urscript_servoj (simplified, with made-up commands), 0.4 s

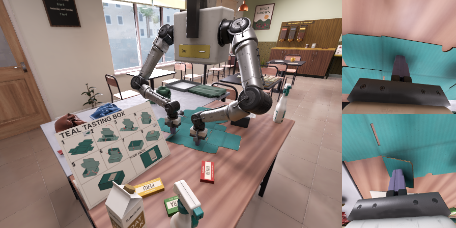R joints 32 23 -95 102 30 -78 78, 249 -37 53, 0 0 -100, -19 98 0, 0. L joints 43 31 -118 104 29 -61 -69, 215 133 14, 0 0 -100, 17 -99 0, 0. Torso joints 644. Base. Camera 940 521 613, -69 -57 -44, -63 78 -3
right: servoj([0.5529, 0.3962, -1.6602, 1.7780, 0.5279, -1.3623, 1.3543])
right: rq_move(255)
left: servoj([0.7443, 0.5394, -2.0615, 1.8166, 0.5002, -1.0677, -1.1958])
left: rq_move(255)
set_torso([0.644])
set_base([0.000, 0.000, 0.0000])

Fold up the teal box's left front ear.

right: servoj([0.5818, 0.3721, -1.6568, 1.8523, 0.5523, -1.4488, 1.3976])
right: rq_move(254)
left: servoj([0.7514, 0.5806, -2.0665, 1.8511, 0.4886, -1.0643, -1.1922])
set_base([0.000, 0.000, -0.0002])
